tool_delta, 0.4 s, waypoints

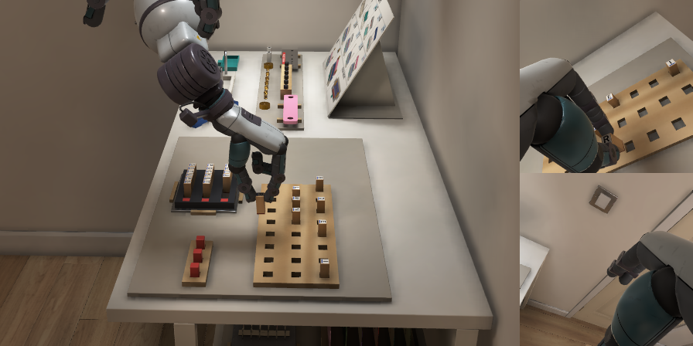R -132 245 900, 0 100 0, 98 0 -21, 119, tips 21 -14 152, 30 130 154, 6 130 155. L -3 660 1229, 2 100 1, -100 2 -3, 1, tips 21 -41 153, 24 -72 155, 9 -55 79. Camera 768, 0 45 89, 100 1 0

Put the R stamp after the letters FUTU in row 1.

R500500501500500500500i500500500m500500500 L402540503499500497499t501491497i501510497m500500500
